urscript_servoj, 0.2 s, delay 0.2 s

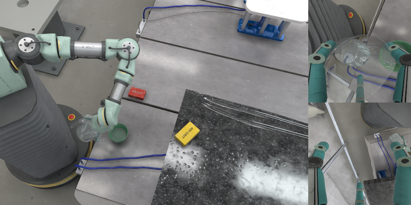R joints 135 21 -93 83 -101 137 106, 414 -89 631, 0 0 -100, 0 100 0, 142, tips 0 -82 147, 71 41 147, -71 41 147. L joints 68 72 -96 119 -112 89 111, 277 323 141, -35 -21 -91, -10 98 -19, 117, tips 0 69 147, 61 -32 150, -54 -29 148. Torso joints 254. Camera 830 310 1306, -41 24 -88, 48 88 2
servoj([2.3581, 0.3738, -1.6193, 1.4562, -1.7549, 2.3899, 1.8464]) # right
rq_move(0) # right
set_thumb([0.000, -0.082, 0.147]) # right
set_index([0.071, 0.041, 0.147]) # right
set_middle([-0.071, 0.041, 0.147]) # right
servoj([1.1810, 1.2529, -1.6701, 2.0751, -1.9546, 1.5606, 1.9391]) # left
rq_move(45) # left
set_thumb([0.000, 0.069, 0.147]) # left
set_index([0.061, -0.032, 0.150]) # left
set_middle([-0.054, -0.029, 0.148]) # left
set_torso([0.254])

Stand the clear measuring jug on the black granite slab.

servoj([2.3555, 0.3747, -1.6173, 1.4597, -1.7548, 2.3874, 1.8507]) # right
servoj([1.4086, 1.1876, -1.7209, 2.2806, -2.2690, 1.8708, 2.1026]) # left
rq_move(73) # left
set_thumb([-0.002, 0.034, 0.148]) # left
set_index([0.047, -0.022, 0.153]) # left
set_middle([-0.015, 0.008, 0.136]) # left
set_torso([0.255])
